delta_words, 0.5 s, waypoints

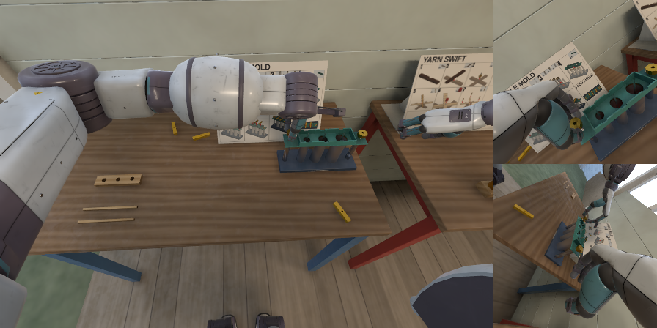R 548 520 481, 9 88 46, -98 0 20, 44, tips 21 25 153, 33 90 155, 9 90 154. L 146 517 491, 2 100 0, -9 0 -100, 20, tips 22 -36 153, 34 -77 155, 9 -77 154. Base. Head -3 55. Camera 694, 0 82 57, 100 0 0

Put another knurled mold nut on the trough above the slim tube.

R left 1 open 1t500500500i500500500m500500500 L down 19 close 15t502488497i498508497m500505498 B500500500 E500500
